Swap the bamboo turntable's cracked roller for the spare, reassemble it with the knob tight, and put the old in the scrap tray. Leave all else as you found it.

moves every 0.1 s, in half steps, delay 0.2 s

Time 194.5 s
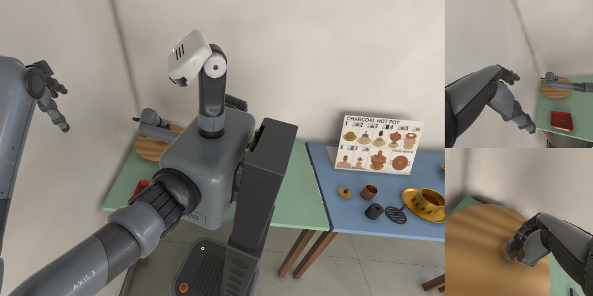C543 R425705492500600500533500594026t517524624i525567625m506567624r486543556e500675440 L410574356514595530547520414096t517513622i529394623m506393625r482393621e428592253

R500500500500412500500t500499500i500503500m500503500e591494530
R503500499500392500500t499497500i500505500m500505500
R503500499498388499500t499496500i500505500m500505500r500499505
R501500498498388499500e593456553
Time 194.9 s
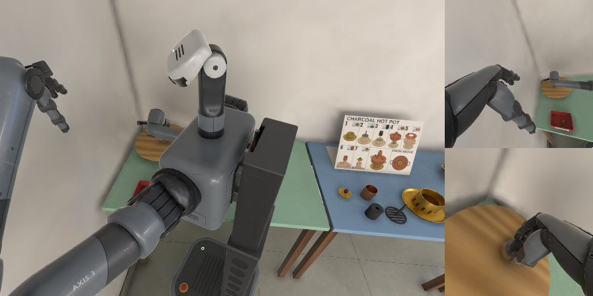C543 R425705492500600500490500599032t518522624i526570625m506570624r486543556e510675443 L410574356514594530547520414096t517513622i529394623m506393625r482393621e428592253

R498500499498388499500t500498500r500499505
R499500497497388501500r500499505
R501498498497390501500t500501500r500499505
R502498501497390501500r500499504
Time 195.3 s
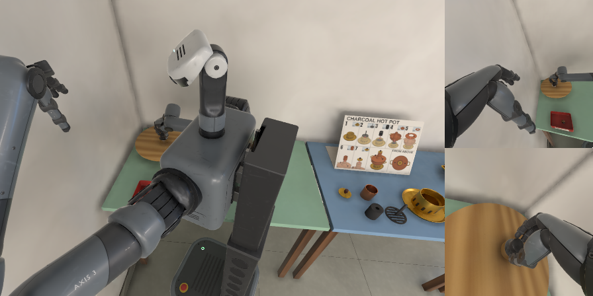C543 R425705492502600501420501560039t517518624i526574625m506574624r487542562e530666454 L410574356514594530546520414096t517513622i529394623m506393625r482393621e428592253

R501498503497394501500
R499498502497396501500e463444554
R497496501497398501500
R498494499497428503500
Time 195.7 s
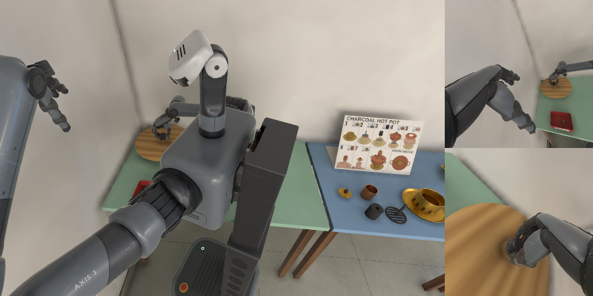C543 R425705492501600501401502484039t517519624i526575625m506574624r487541566e534649470 L410574356514595530547520414096t517513622i529394623m506393625r482393621e428592253

R498494499497470503500
hold
hold
Rt500502500i500498500m500499500
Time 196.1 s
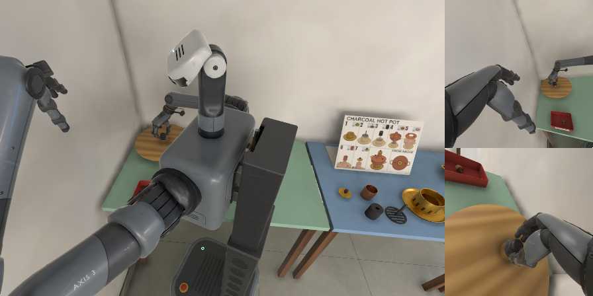C543 R425704492499600500416500445038t517519624i526575625m506574624r487541566e525645475 L410574356514595530547520414096t517513622i529394623m506393625r482393621e428592253

Rt500506500i499495500m500495500
hold
Rt500505500i499495500m500495500
Rt500500499i499494500m500495500
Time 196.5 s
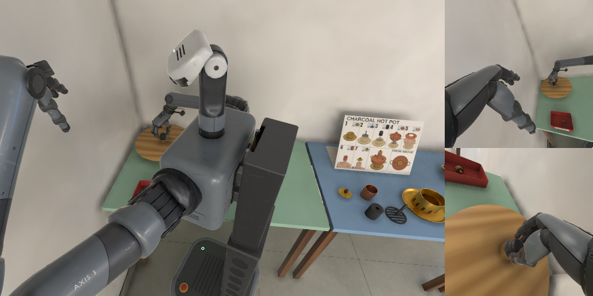C543 R425704492499600500416500446032t517522624i526572625m506572624r487541566e525645475 L410574356514595530547520414096t517513622i529394623m506393625r482393621e428592253

Rt500503499i500498500m500499500
Rt501511498i500496499m500497499r500500499
Rt502519495i499493497m500494497r500500497
R502500501500502500500t502521494i499491497m500493497
R502502501501534498500t502520494i499490497m500492497r500500497
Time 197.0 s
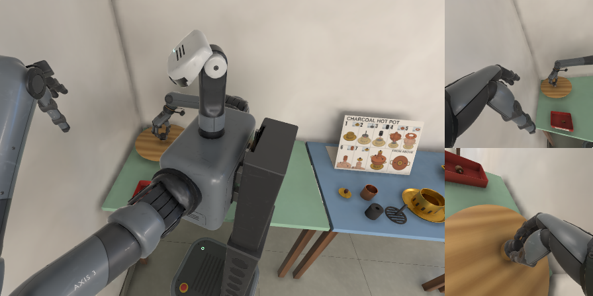C543 R425704492500600500416500446027t517525624i525568625m506568624r487541566e525645475 L410574356514595530547520414096t517513622i529394623m506393625r482393621e428592253

R500502500501574498500t502519495r500500497
R501502498502596501500e556520469
R501502498502602501500i499489498r500500497
R500502500501604503500e518570438
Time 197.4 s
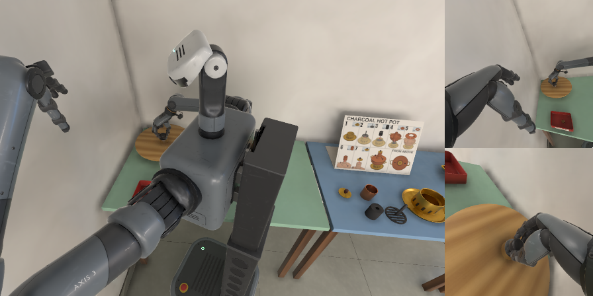C543 R425704492501600500402501478025t517526623i526569624m506568624r487541562e530645474 L410574356514594530547520414096t517513622i529394623m506393625r482393621e428592253

R500502500501608503500m500491497r500501497
R500502500502612501500
R499502502503614499500
R499502502503614499500i499489497r500501498
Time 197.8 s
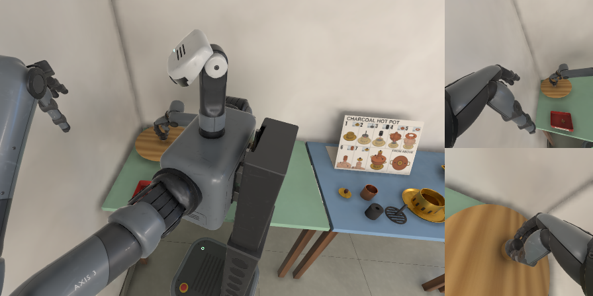C543 R425704492500600500415500553025t516526623i525569625m506568624r487541559e535658462 L410574356514595530547520414096t517513622i529394623m506393625r482393621e428592253

R501502503502614501500
R501502503502614501500e394534457
R501502503501614498500
R502502501501592498500
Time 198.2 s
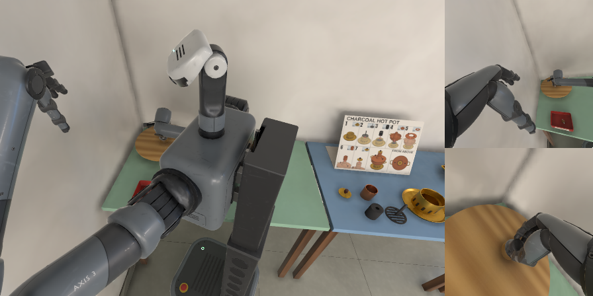C543 R425705492499600500483500599025t516526623i525568625m506567624r486542557e519672448 L410574356514595530547520414096t517513622i529394623m506393625r482393621e428592253

R502502501501548498500
R502500501
Rt503518495i499492498m500494498r500501500
Rt503520495i499490498m500493498
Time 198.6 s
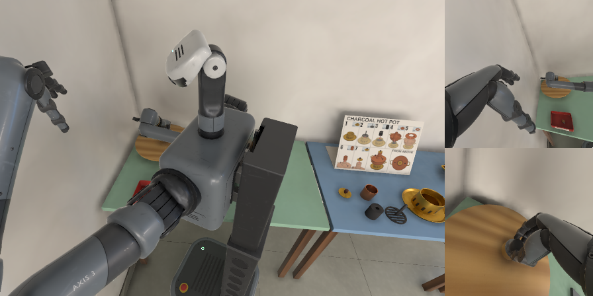C543 R425705492499600500535500594025t516525623i525568625m506567624r486542556e501675442 L409574356514594530547520414096t517513622i529394623m506393625r482393621e428592253

Rt501511498i500495499m500496499
R502502501501498498500t500501500i500499500m500499500r500499500
R502502501501496498500t500499500i500501500m500501500
R502502501500494500500t500499500i500502500m500502500
R502502501498474499500t499499500i500502500m500503500
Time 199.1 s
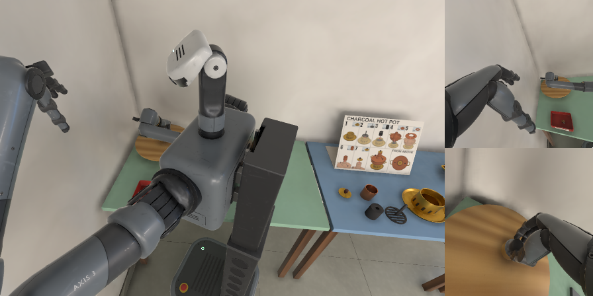C543 R425705492500600500535500594026t517525624i525568625m506567624r486543556e501675442 L410574356514594530547520414096t517513622i529394623m506393625r482393621e428592253

R502500501498434499500t499498500i500503500m500503500e569494526
R500500500500402500500t500495500i500505500m500505500r500499503
R503500499500390500500r500498506
R501498498497388501500m500503500r500499508e602460548
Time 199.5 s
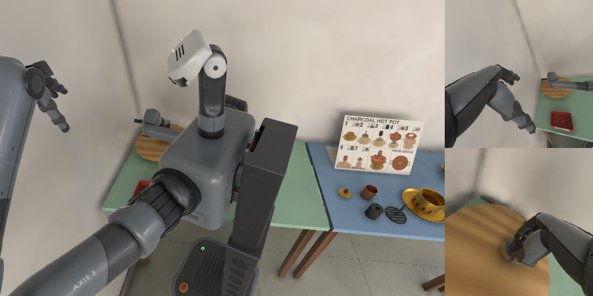C543 R425705492500600500512500599032t516522624i526571625m506570624r487542556e508675444 L409574356514594530547520414096t517513622i529394623m506393625r482393621e428592253

R498498499497388501500t500500499r500499506
R498498499499388502500t500501500r500500504
R501498498499388502500m500501500r500500503
R501498498497390501500
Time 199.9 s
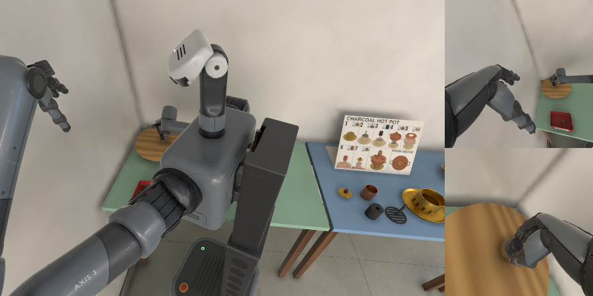C543 R425705492501600500435501576039t517518624i526575625m506574624r487540564e529667454 L410574356514594530546520414096t517513622i529394623m506393625r482393621e428592253

R500498500497394501500
R499496502497398501500
R499496504498400499500e454456544
R497496501497406501500
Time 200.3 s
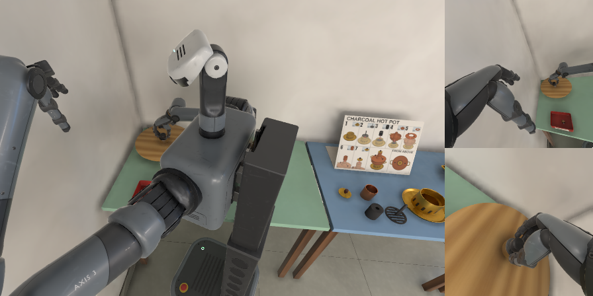C543 R426705492501600501400501506039t517519624i526575625m506575624r487540567e535649470 L410574356514594530547520414096t517513622i529394623m506393625r482393621e428592253

R497496497497440503500
hold
R501498498500496500500
hold
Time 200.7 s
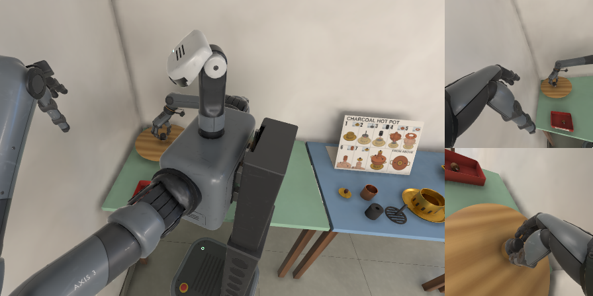C543 R425705492500600501415500447039t517519624i526575625m506575624r487540567e526643476 L410574356514595530547520414096t517513622i529394623m506393625r482393621e428592253

Rt500503500i500496500m500498501
Rt500506500i499494500m500492501
Ri499494500m500495500
Rt500505500i499494500m500494500
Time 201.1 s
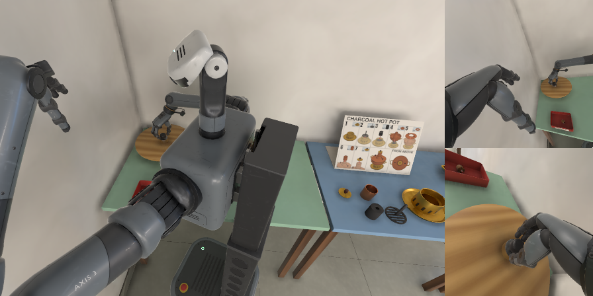C543 R425705492500600501416500445038t517520624i526574625m506575625r487540567e525643476 L410574356514595530547520414096t517513622i529394623m506393625r482393621e428592253

Rt500501499i500498499m500498499
Rt501508498i500495498m500495498r500500499
Rt502515496i499492498m500492497r500500497
Rt502520495i499489498m500490497
R500498500500506500500i499490498r500500497
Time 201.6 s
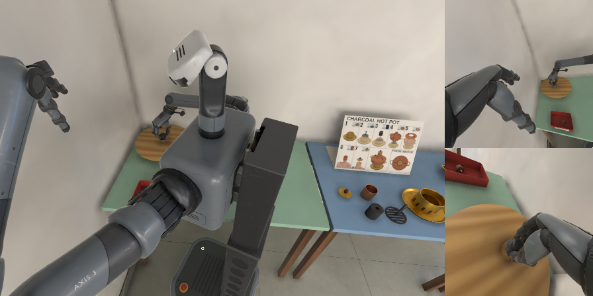C543 R425705492500600500416500446028t517524623i526569625m506569625r487540567e525643476 L410574356514595530547520414096t517513622i529394623m506393625r482393621e428592253

R500500500500542500500i499489497m500490497r500500497
R500500500500580500500r500500497e551526469
R502500501502598501500r500500497e551546454
R500500500502602501500r500500497
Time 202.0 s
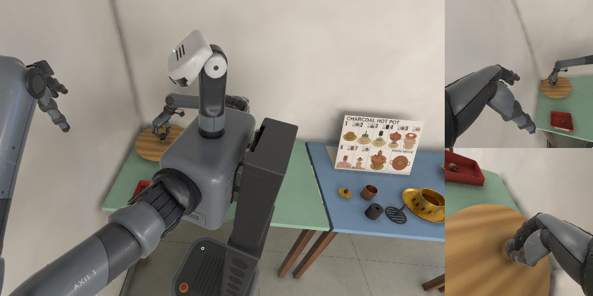C543 R425705492501600500410501457026t517525623i525568625m506567625r487540563e528643476 L410574356514595530547520414096t517513622i529394623m506393625r482393621e428592253

R500500500502606501500e513574436
R500500500501610503500r500501497
R499500502502612501500
R499500502502612501500
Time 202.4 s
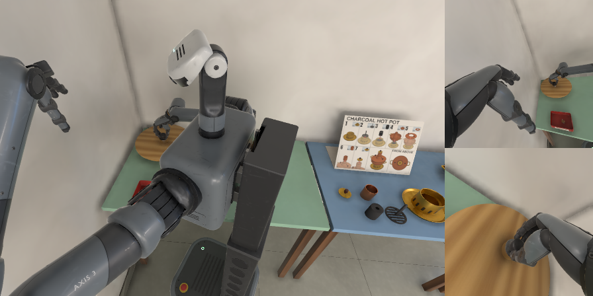C543 R425705492501600500404501529026t517526623i525568625m506567625r487540559e535655465 L410574356514595530547520414096t517513622i529394623m506393625r482393621e428592253

R501500503503612499500r500501499
R501500503503612499500
R501500503503612499500
R502500501503612499500e388514463
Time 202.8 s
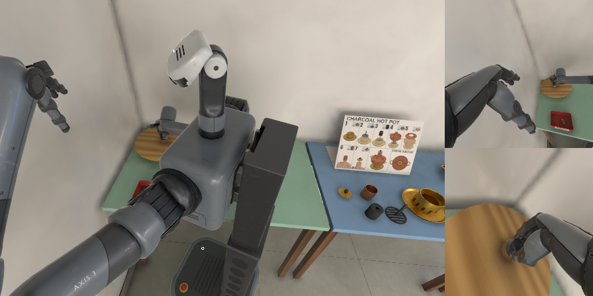C543 R425705492500600499457501590025t517525623i525568625m506567625r487542557e523671450 L410574356514595530547520414096t517513622i529394623m506393625r482393621e428592253

R502498501503584499500
R502498501503538499500
R502498501500508500500
R504498500500500500500
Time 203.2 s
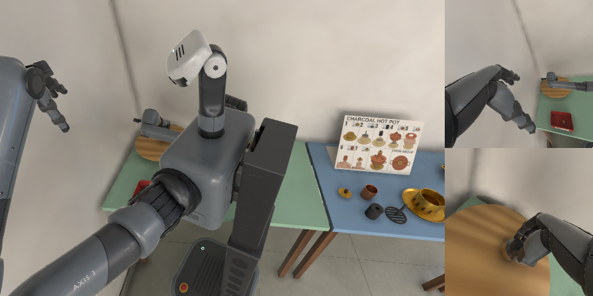C543 R425705492500600500531500595025t517525624i525568625m506567625r486542557e502675441 L409574356514595530547520414096t517513622i529394623m506393625r482393621e428592253

Ri499491498m500492497r500501500
R502500501500498500500t500509498i500496499m500496499
R502498501500496500500t499500500i500500499m500501500r500499500
R502498501500494500500t500499500i500501500r500499500
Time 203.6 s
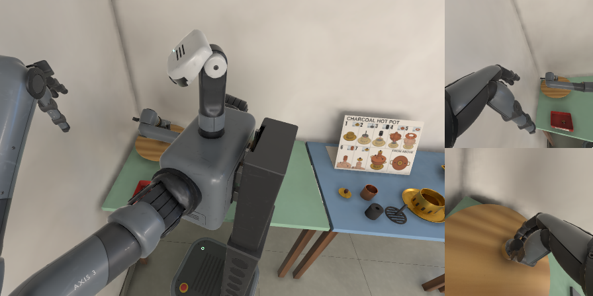C543 R425705492500600500535500593025t517525624i525568625m506567625r486542557e500675441 L410574356514595530547520414096t517513622i529394623m506393625r482393621e428592253

R502500501500494500500t500498500i500501500m500502500
R502500501500466500500t500498500i500502500m500502500
R502500501500424500500t500497500i500503500m500504500
R502500501498398499500t500495500i500505500m500506500r500499504e605484538
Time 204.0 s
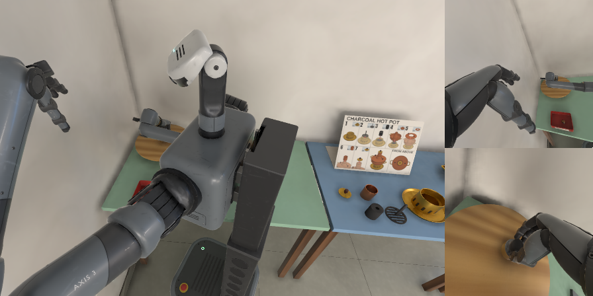C543 R425705492500600500533500595030t517523624i526570625m506568625r487542557e501675441 L410574356514595530547520414096t517513622i529394623m506393625r482393621e428592253

R503500499498390499500r500498506
R501500498500388500500t500499500r500499508
R499500497499388502500e589446558
R499498497497388501500r500500504
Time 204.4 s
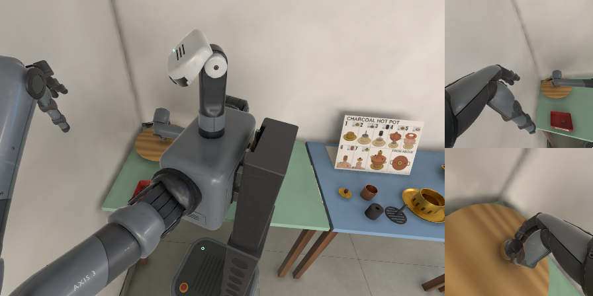C543 R425705493501600500468500595039t517518624i526574625m506574625r487541560e520672448 L410574356514594530546520414096t517513622i529394623m506393625r482393621e428592253

R499498497497388501500
R500498500497390501500
R501498503497396501500
R499496502497398501500e473434556
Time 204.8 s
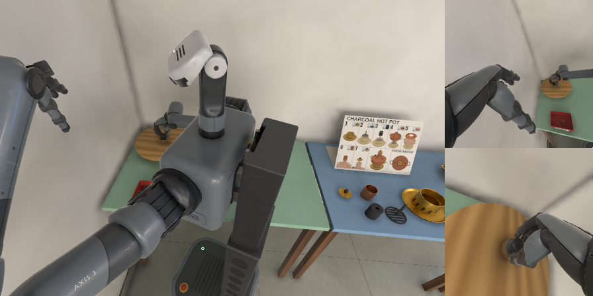C543 R425705492501600501408501540039t517519624i526575625m506575625r487540566e535658462 L410574356514594530547520414096t517513622i529394623m506393625r482393621e428592253

R499496502497398501500
R498496499497412501500
R496496499497448501500
hold
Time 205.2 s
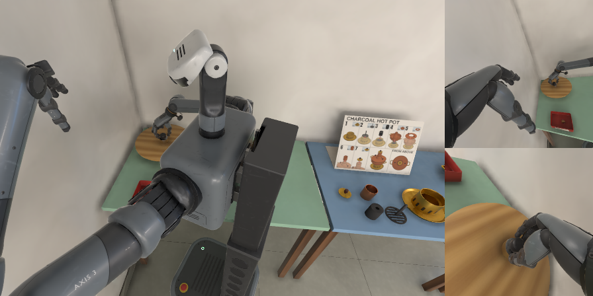C543 R425705493501600501406501466039t517519624i526575625m506575625r487540566e530644474 L410574356514595530547520414096t517513622i529394623m506393625r482393621e428592253

R501498498
hold
Rt499504500i500496500m500495499
Rt499505500i500495500m500494499
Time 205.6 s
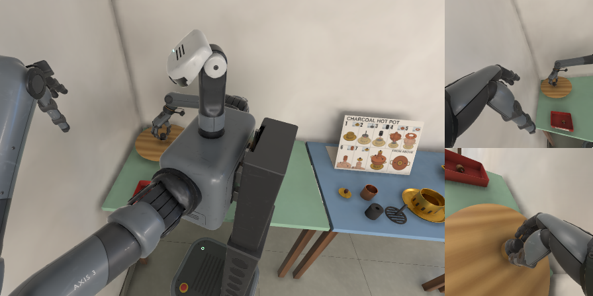C543 R425705492500600500416500445039t517519624i526575625m506575625r487540566e525643476 L410574356514595530547520414096t517513622i529394623m506393625r482393621e428592253

Rt500505500m500494500
Rt500505500i500495500m500495500
Rt500500499i500495500m500495500
Rt500501500i500499500m500499500
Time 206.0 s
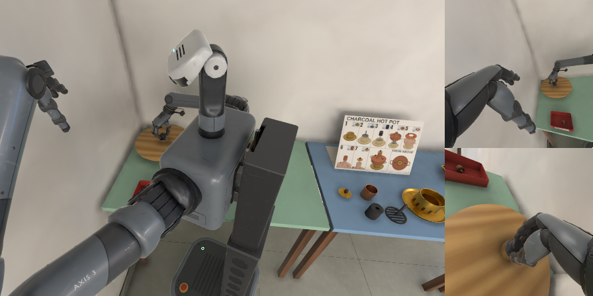C543 R425705492500600500416500445030t517523624i526570625m506570624r487540566e525643476 L410574356514595530547520414096t517513622i529394623m506393625r482393621e428592253

Rt501509498i500497499m500496498r500500499
Rt502518496i500494498m500493497r500500497
R502500501500512500500t502521494i499491497m500491496
R502500501500550500500r500500497
R501500498502584501500i499490498m500490497r500500497e555530466
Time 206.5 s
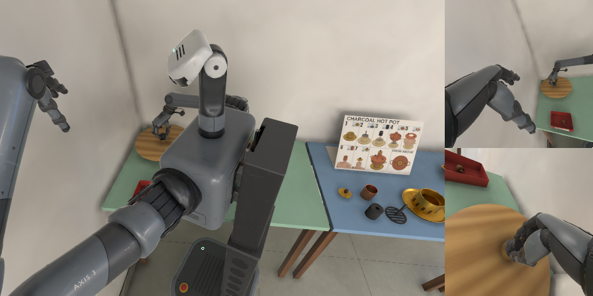C543 R425705492500600500416500446027t517525623i525569624m506568624r487540564e525644476 L410574356514595530547520414096t517513622i529394623m506393625r482393621e428592253

R501500498502600501500t502519495e549556449
R500500500501604503500r500500497
R500500500502606501500e506578431
R500500500502610501500r500501497
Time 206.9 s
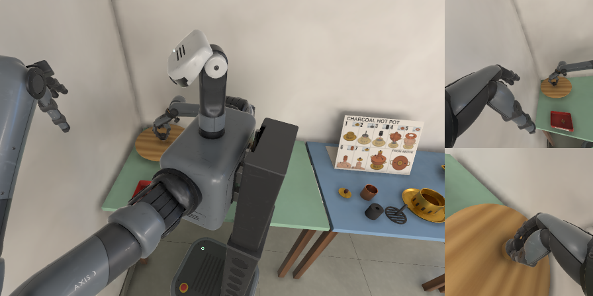C543 R425705492501600500400501504026t516526623i526569625m506568625r487540561e534649470 L410574356514595530547520414096t517513622i529394623m506393625r482393621e428592253

R499500502502612501500
R499500502502612501500
R499500502503614499500r500501498
R499500502503614499500
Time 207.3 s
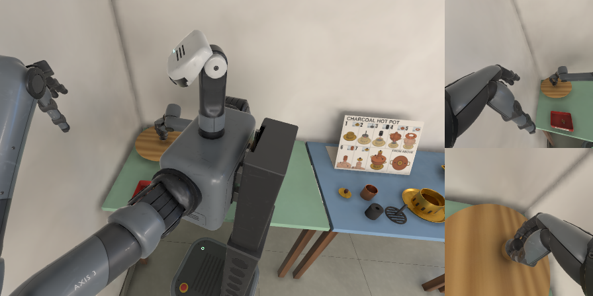C543 R425705492500600499434500576026t517526623i525569625m506567625r487541558e531666455 L410574356514595530547520414096t517513622i529394623m506393625r482393621e428592253

R501500503503612499500e393522461
R501500503503608499500
R502500501501574498500
R502500501500530500500
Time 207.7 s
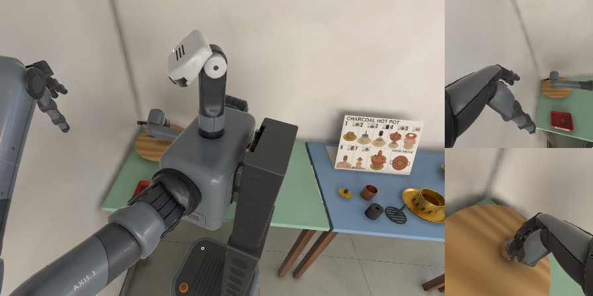C543 R425705492500600500512500599026t517525623i525568625m506567625r487542556e510675443 L410574356514595530547520414096t517513622i529394623m506393625r482393621e428592253

R502500501
hold
Rt502517496i499492498m500493497r500501500
Rt501507499i500497499m500497499
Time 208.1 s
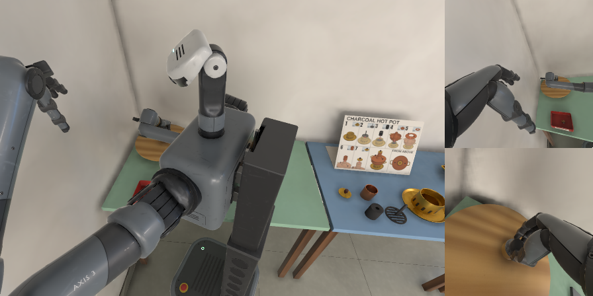C543 R425705492500600500535500594026t517525623i525568625m506567625r487542556e500675440 L410574356514595530547520414096t517513622i529394623m506393625r482393621e428592253

R502500501500496500500t500499500i500501500m500501500r500499500
R502500501500494500500t500499500m500501500r500499500
R502500501500492500500t500499500i500502500m500502500
R502500501500460500500t500499500i500502500m500502500
